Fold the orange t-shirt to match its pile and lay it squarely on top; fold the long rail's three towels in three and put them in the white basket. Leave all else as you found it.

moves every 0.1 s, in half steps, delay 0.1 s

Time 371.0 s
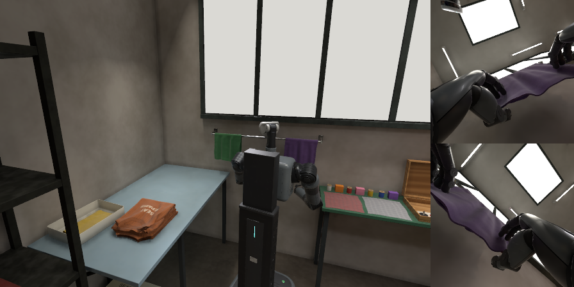C515 R695676715540449576482414452046t517516624i526578625m506580624r485579621e663699607 L651677732559452565517586548036t517478623i526426624m506424624r485425621e550690686

Rt500499500m500499500
Rt500501500i500497500m500498500r500497499 Lt500497500i500503500m500502500r500504500
Rt500504500i500495500m500495500r500495499 Li500505500m500505500
Lt500499500i500502500m500502500r500505500
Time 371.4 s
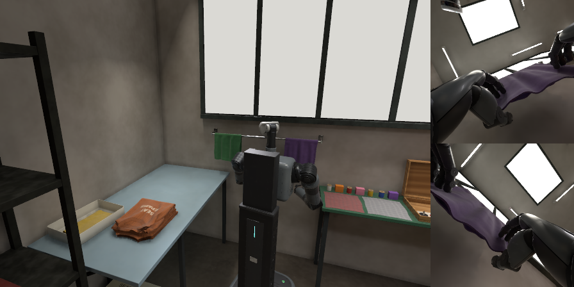C515 R695676715540449576482414452044t517517624i526576625m506578624r485576621e663699607 L651677732559452565517586548042t517482623i526424625m506424625r485424621e550690686

Rt500504500m500495500 Lt501493499i500503499m500502499r500505500
Rt500504499i500497499m500499500r500495500 Lt501485498i499507499m500504499
Rt500501500i500499500m500499500r500500501 Lt502480496i499511498m500506499
Rt500504500i500497500m500499500r500496500 Lt501484496r500502500
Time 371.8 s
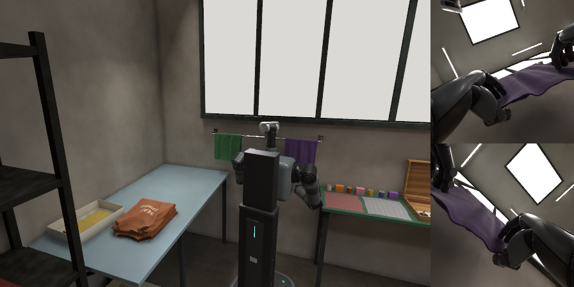C515 R695676715540449576482414452034t517522623i526572624m506573624r485571621e663699607 L651677732559452565517586548026t517472622i526430624m506428624r485430621e550690686

Rt501510498i499494499m500497499r500496500 Lt501488496i499508498m500506499r500505500
Rt501518496i499489498m500494499 Lt500493498i500506499m500505499
Rt501518495i499489497m500493498r500496500 Lm500505499r500505500
Ri499492498m500494499r500496500 Lt500497500i500503500r500504500
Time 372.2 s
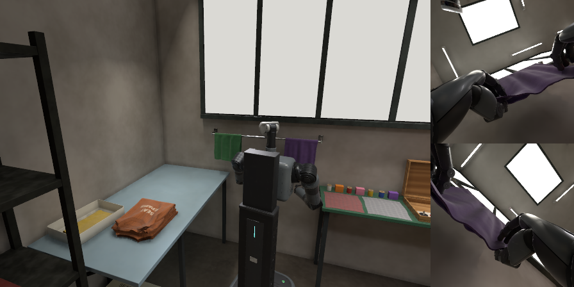C515 R695676715540449576482414452016t518534621i525564623m506569624r486567621e663699607 L651677732559452565517586548004t518457618i525440622m506435623r486435621e550690686

Rt501507498i500494499m500495499r500496500 Lt500496500i500504500m500503500r500504500
Rr500496500 Li500504499m500503500
Rt500504499i500496499m500497500r500497500 Lt500495499i500506499m500504500r500503500
Rt500505499i500495499m500497500r500497500 Lt500494498m500504500r500503500
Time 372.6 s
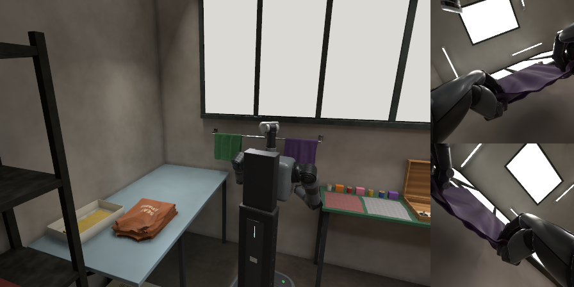C515 R695676715540449576482414452002t518542619i525558622m506563622r486562621e663699607 L651677732559452565517586548001t518456620i525440623m506439623r486439621e550690686

Rr500497500 Li499507498r500503500
Rt501506499i500494499m500497500r500497500 Lt501493498i499508498m500503500r500503500
Rt501507498i499493498r500497500 Lm500503499
Rm500497500 Lt501492497m500503499
Rt501508497i499492498m500497500r500498500 Lt501491497i499509497m500504499r500502500
Rr500498500
Ri499491497
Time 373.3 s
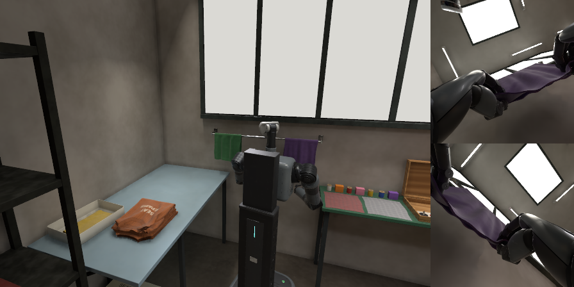C515 R695676715540449576482414452000t518542620i524558624m506558623r487557621e663699607 L651677732559452565517586548000t518456620i525441624m506442623r487444621e550690686

Rt501509497i499491497m500498500r500498500 Lt501490497i499510497m500504499r500501500
Rt501510497
Ri499490497 L499500498t501490496r500501500
R500498494494496502500t501510496m500497499r500498500 L495498487496496501500t501489495i499511496m500505498r500502500
R497496486489494504500t501511496i499489496 L492496473489494504500i499512496
R496490478482492505500i499489496 L487490460482492505500
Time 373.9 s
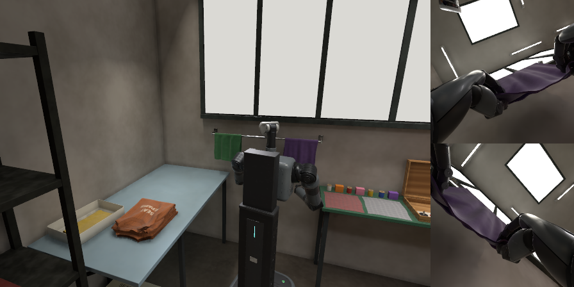C515 R695676715539452578484413454000t517542621i524558624m506557623r487554621e664700606 L651677731558454567516587546000t518456621i525441625m506442624r487446621e549690686

R496484474479488506500r500499500 L484486453481488505500
R495478470475486507500m500497499 L482478447477486507500
R493472471473486508500 L481472445472486506500
R494468472472488506500 L485470450472488506500
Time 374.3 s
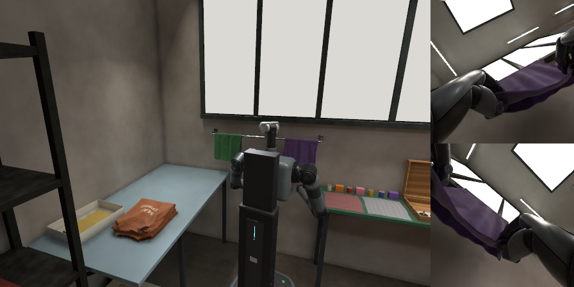C515 R693673710534469589493405469000t517543621i524557624m506556623r487553621e665704590 L647674721554470579507595531000t518457621i525441625m506443624r487447621e538696679

R493468475470490505500t502512495i499488496 L488470457470492505500
R494464479468492506500e485506444 L488466464467494504500
R494458483468494506500r500499500e468510461 L490460468469494503500
R492450486467496504500m500497499 L490452468470496505500e510530430
